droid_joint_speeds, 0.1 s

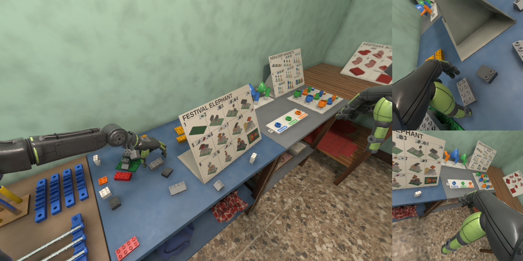R joints 92 67 -56 114 -101 96 -138, 451 -308 356, -1 0 -100, 100 1 -1, 96, tips 15 -12 123, 21 106 124, 4 106 125, -13 107 122, -28 104 102. L joints 80 61 -102 93 89 -33 -9, 522 269 47, 1 0 -100, -77 64 0, 79, tips 15 0 125, 24 -94 125, 6 -94 126, -10 -40 66, -22 -39 60. Torso joints 398. Base. Camera 106 14 596, 75 13 -65, 17 -99 0

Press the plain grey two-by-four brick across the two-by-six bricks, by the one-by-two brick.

[0.00, 0.00, 0.00, 0.00, 0.00, 0.00, 0.00, 0.00, 0.000, 0.000, 0.000, 0.000, 0.000, 0.000, 0.000, 0.000, 0.000, 0.000, 0.000, 0.000, 0.000, 0.000, 0.000, -0.12, -0.06, -0.01, -0.08, -0.04, 0.11, -0.02, 0.18, 0.000, 0.000, 0.000, 0.000, 0.000, 0.000, 0.000, 0.000, 0.000, 0.000, 0.000, 0.000, 0.000, 0.000, 0.000, 0.000, 0.000, 0.000, 0.00]
